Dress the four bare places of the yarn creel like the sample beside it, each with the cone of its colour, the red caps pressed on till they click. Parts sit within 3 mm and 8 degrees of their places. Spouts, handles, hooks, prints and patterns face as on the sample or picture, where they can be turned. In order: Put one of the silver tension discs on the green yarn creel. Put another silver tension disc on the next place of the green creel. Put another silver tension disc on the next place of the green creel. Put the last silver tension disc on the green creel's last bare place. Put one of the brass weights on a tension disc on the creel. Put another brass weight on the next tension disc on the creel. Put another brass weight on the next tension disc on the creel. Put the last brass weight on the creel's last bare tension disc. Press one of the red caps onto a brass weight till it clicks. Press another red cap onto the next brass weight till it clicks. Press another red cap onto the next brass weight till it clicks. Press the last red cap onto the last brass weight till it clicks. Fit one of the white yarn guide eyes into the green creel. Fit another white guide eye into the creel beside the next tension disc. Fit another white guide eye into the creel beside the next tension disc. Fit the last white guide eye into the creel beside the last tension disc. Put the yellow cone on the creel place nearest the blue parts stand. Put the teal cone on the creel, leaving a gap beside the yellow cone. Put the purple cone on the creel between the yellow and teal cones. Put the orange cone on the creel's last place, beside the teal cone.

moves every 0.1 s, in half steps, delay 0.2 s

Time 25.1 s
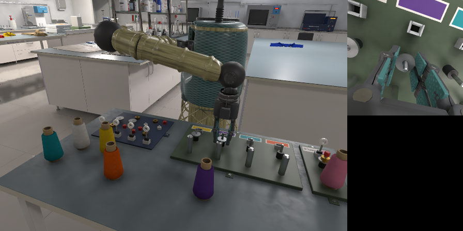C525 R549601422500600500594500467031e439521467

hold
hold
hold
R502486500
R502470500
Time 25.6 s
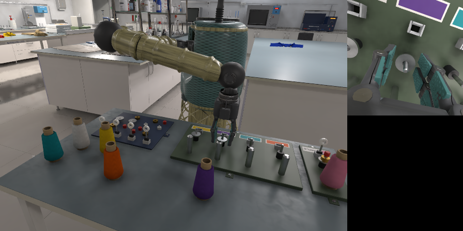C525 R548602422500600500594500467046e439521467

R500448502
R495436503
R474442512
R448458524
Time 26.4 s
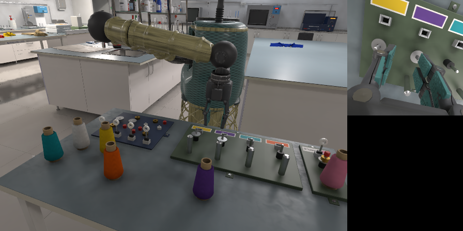C525 R538586427500600500594500467046e429514476

R402510545e420518577
R402512545e424522580
R404510545e429520583
R404510545e430522589
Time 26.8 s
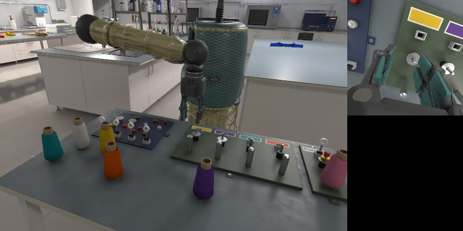C525 R517587436501600499594499467046e410517492

R404510545e435528591
R402510545
R404510545
R404510545
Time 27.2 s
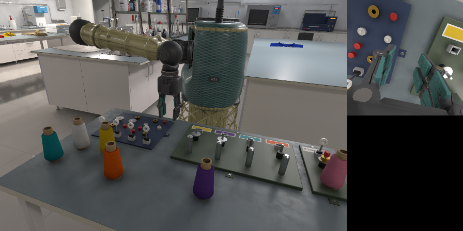C525 R496590446501600499594499467046e395523512

R404512545
R404512543
R411518541
R425524536
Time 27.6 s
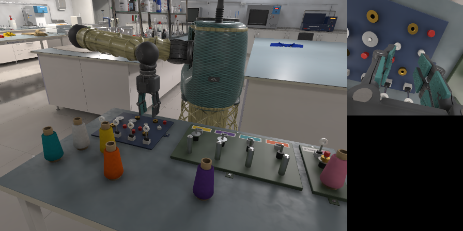C525 R474592456501600499594499467046e383529535

R450526524
R476524512
R493516502
hold
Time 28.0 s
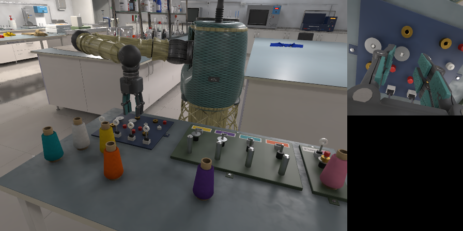C525 R458597463501600499594499467046e377537553

hold
hold
hold
hold
R502498500
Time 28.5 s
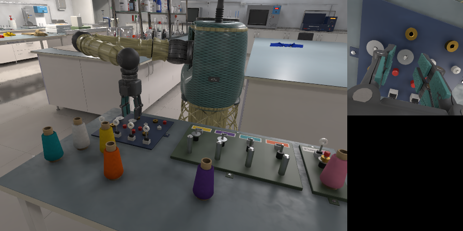C525 R457599463500600500594500467046e377537554

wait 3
R502506499
R502516499e501510494
R502524499
R500526500
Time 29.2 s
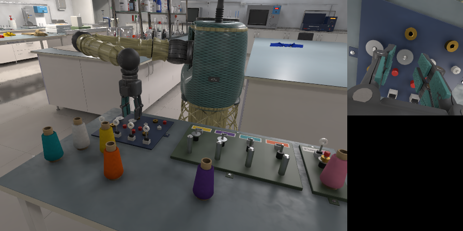C525 R457600463500600500594500467046e377537554

R500522500
R502518500
R502510500
hold
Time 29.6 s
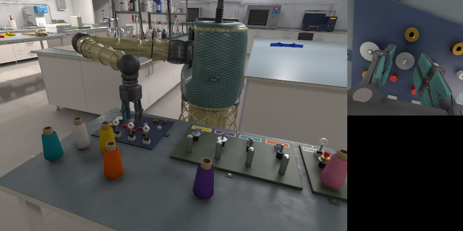C525 R457605463500600500594500467046e377539553

R500500500
R500500500500500500476
hold
hold
hold
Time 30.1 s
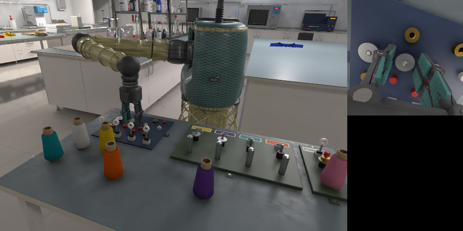C525 R457606463500600500594500467042e377540553

hold
hold
R502484500
R504468499
R521452491
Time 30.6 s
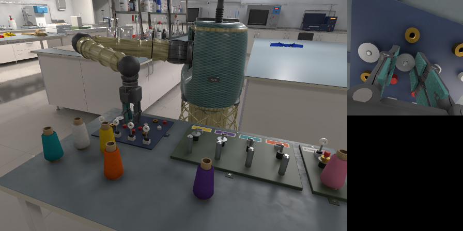C525 R457606463500600500594500467031e377540553

R542444482
R570450470
R590460461e531458403
R600474456e543462387
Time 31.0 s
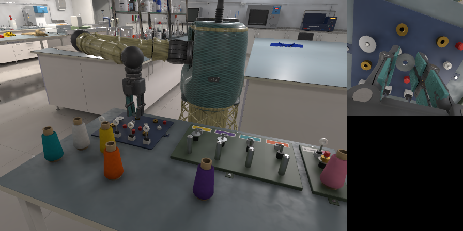C525 R463595461500600500594500467031e378535549

R602484456e546464392
R602488456e552466396
R602490456e560468396
R605492455e566470397
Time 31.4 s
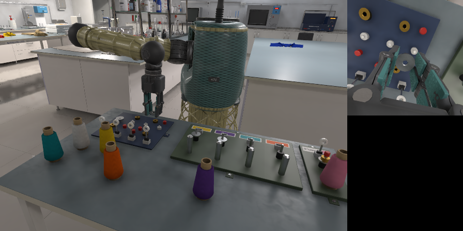C525 R485590452500600500594500467031e387527526

R605492455e569474402
R603492454e571478407
R602492456e576480412
R602492456e582482416
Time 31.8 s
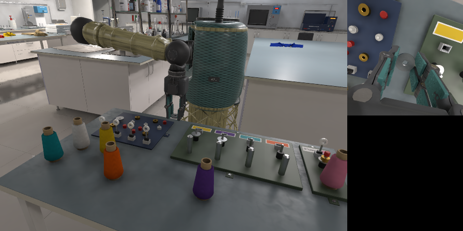C525 R507588442500600501594501467031e401520504

R603492454e583484420
R603492454e585486425
R602492456e588488430
R602492456e591490435
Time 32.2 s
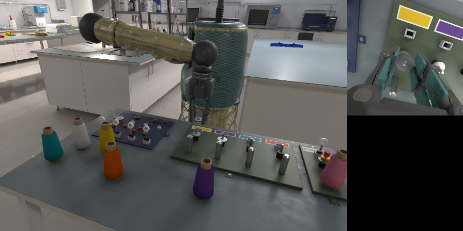C525 R529587432500600501594500467031e418515485

R602492456e592492439
R601496454e593496443
R601500454e594500448
R593510458e591508453
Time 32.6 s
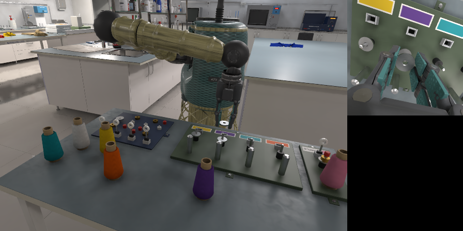C525 R552585423500600501594500467031e439513470

R582520463
R554526477
R524528488
R505516495
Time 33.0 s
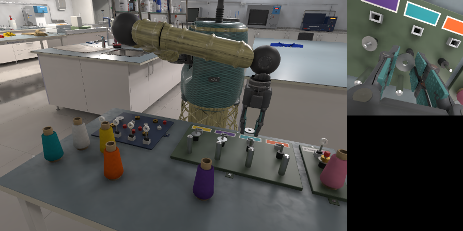C525 R571588415500600501594501467031e458514460

hold
R500500500
hold
hold
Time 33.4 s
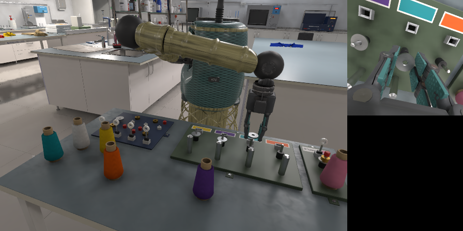C525 R573591414500600500594500467031e461516458

hold
R498500501
hold
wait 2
R500504500
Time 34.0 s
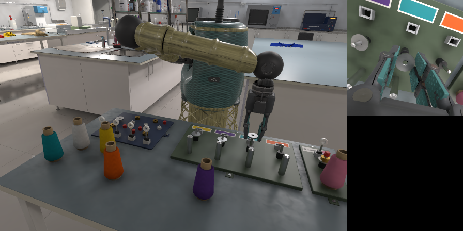C525 R572591414500600500594500467031e461516458

R498510500
R498514500
R500514500
R502516500
